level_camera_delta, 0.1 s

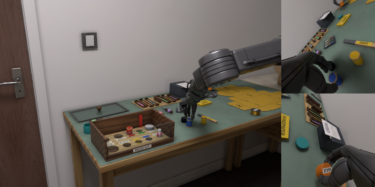R 443 438 1515, 4 99 13, -96 0 27, 30, tips 13 19 104, 20 61 105, 5 62 105, -9 36 47, -18 35 43. L 227 453 1052, 0 100 0, 24 0 -97, 34, tips 13 -16 104, 20 -63 106, 6 -63 105, -8 -34 55, -18 -32 50. Base. Camera 500, 0 31 95, 100 0 0

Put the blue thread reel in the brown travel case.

R500500500500500500485t500510498i499496499m500493498r500499500l500500500 L500513500500500500501t500500500i500500500m500500500r500500500l500500499 B500500500
